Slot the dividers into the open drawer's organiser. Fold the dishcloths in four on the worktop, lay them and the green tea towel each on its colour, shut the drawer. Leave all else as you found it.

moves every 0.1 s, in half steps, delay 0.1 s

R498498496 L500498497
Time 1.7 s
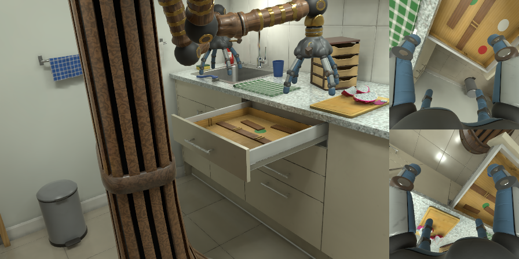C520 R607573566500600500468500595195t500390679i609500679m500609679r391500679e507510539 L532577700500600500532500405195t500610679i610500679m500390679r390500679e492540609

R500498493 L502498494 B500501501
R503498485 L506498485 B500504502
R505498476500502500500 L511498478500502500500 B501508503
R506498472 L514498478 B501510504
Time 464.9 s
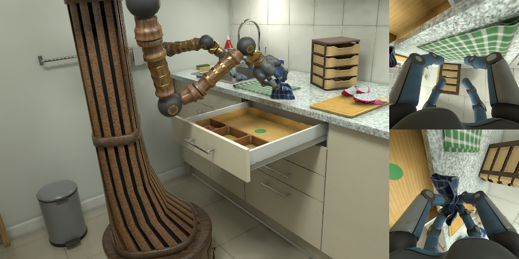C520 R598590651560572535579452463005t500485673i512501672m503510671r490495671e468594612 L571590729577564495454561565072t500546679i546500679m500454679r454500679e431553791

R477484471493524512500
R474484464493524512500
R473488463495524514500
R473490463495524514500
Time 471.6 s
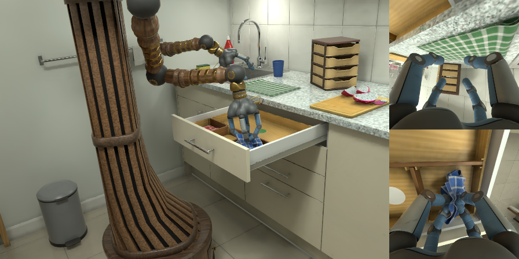C520 R549634590512597481476484404005t500486674i512501672m502511672r490495671e452569658 L571590729577564495454561565072t500546679i546500679m500454679r454500679e431553791

R487516515505500504500e501484518
R488516516506500502500e507474528
R489516515e508474526
R490512510503500502500
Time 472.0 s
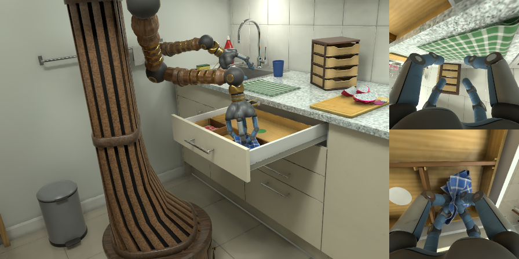C520 R546638594510598485476488404005t500486674i512501672m502511672r490495671e452565661 L571590729577564495454561565072t500546679i546500679m500454679r454500679e431553791

R492508507
R495506504
R496504502
hold
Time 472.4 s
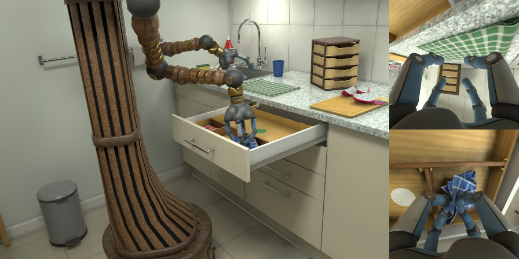C520 R545640596508599486476489404005t500486674i512501672m502511672r490495671e453563663 L571590729577564495454561565072t500546679i546500679m500454679r454500679e431553791

hold
hold
hold
R498498499503500502500t500517489i475499482m498476483r523504483
R496496499505500504500t500506497i489499494m498491495r509504495
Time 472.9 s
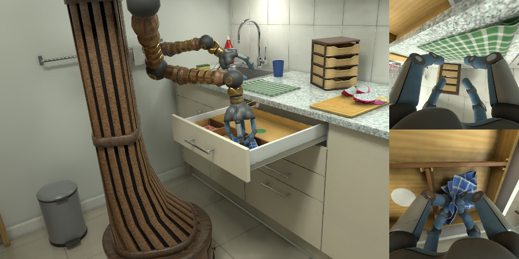C520 R545640597508599486476489403005t500486674i512501672m502511672r490495671e452563663 L571590729577564495454561565072t500546679i546500679m500454679r454500679e431553791

R496494499t500491503i510499504m498511504r488504505
R498494499t500489504i514499506m498515506r484504507
Rt500483504i521499506m498521506r477505507
R500496497t500493503i510499504m499511504r489502504
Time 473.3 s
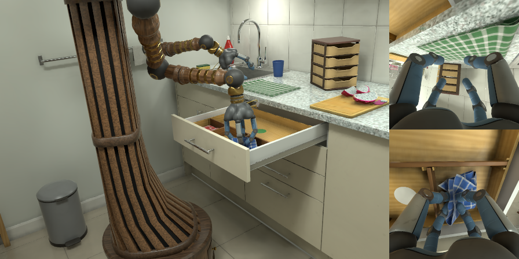C520 R544639597507599488477490403026t500476678i522500677m500522677r478499677e454563664 L571590729577564495454561565072t500546679i546500679m500454679r454500679e431553791

R500494497t500493501i508500501m500509501r491501501
R498494499t500498500i502500500m500502500r498500500
R497494498t500493500i507500500m500507500r493500500
Ri506500500
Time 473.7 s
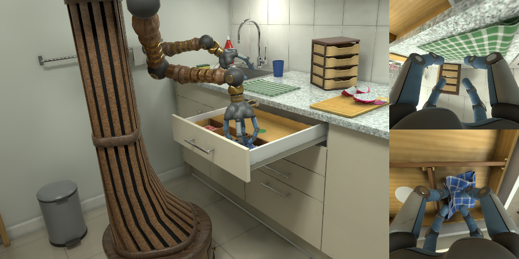C520 R544638597507599488477490403047t500466679i533500679m500533679r467500679e454563664 L571590729577564495454561565072t500546679i546500679m500454679r454500679e431553791

R498498499t500496500
hold
hold
hold
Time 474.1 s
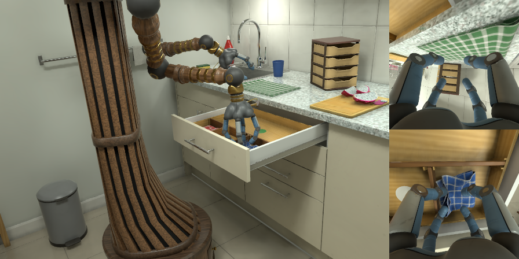C520 R544638597507599488477490403056t500462679i538500679m500538679r462500679e454563664 L571590729577564495454561565072t500546679i546500679m500454679r454500679e431553791

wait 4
R497498500
R496494502
R494488505
R491482508500500497500
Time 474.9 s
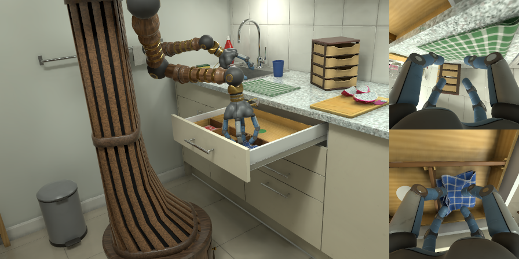C520 R544637597507599488477490403056t500462679i538500679m500538679r462500679e453562665 L571590729577564495454561565072t500546679i546500679m500454679r454500679e431553791

R489478515498500496500
R487476518495500496500
R487476518494500498500e479468525
R487476515495500496500e488452536
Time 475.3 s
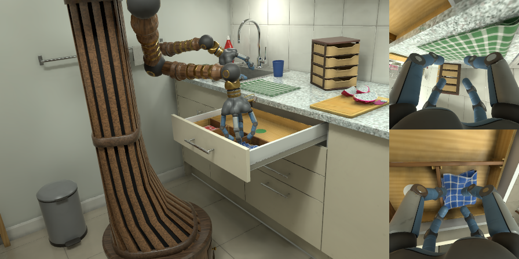C520 R542633600509599486476489403056t500462679i538500679m500538679r462500679e449559667 L571590729577564495454561565072t500546679i546500679m500454679r454500679e431553791

R487474515495498496500e485454534
R488474516495498496500e485454531
R489472515494498495500e488448531
R489472515492498497500e483452527
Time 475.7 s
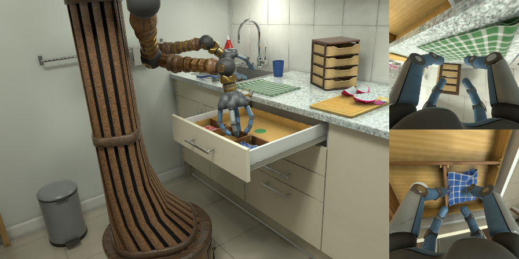C520 R540627605512598482477486404056t500462679i538500679m500538679r462500679e445546676 L571590729577564495454561565072t500546679i546500679m500454679r454500679e431553791

R491472513494496498500e485452527
R491472513495496496500e489444529
R492472514494498495500e485450524
R493472512494498495500e483450523
